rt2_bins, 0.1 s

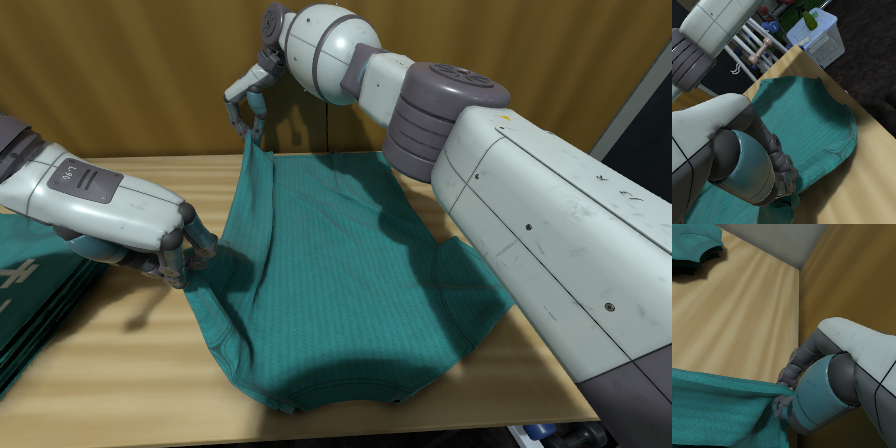R 956 181 98, -6 -1 -100, 23 97 -2, 0, tips 23 51 151, 30 70 154, 6 68 153. L 470 178 155, 16 0 -99, -1 100 0, 0, tips 20 -48 154, 30 -57 153, 6 -64 155. Base. Head -3 44. Camera 260 -4 431, 72 -4 -70, -5 -100 0

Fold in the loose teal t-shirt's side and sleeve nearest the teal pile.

0 128 129 128 128 128 128 255 128 128 128 128 128 128 128 128 128 128 130 128 128 127 128 255 128 128 128 128 128 128 128 128 128 128 128 128 128 128
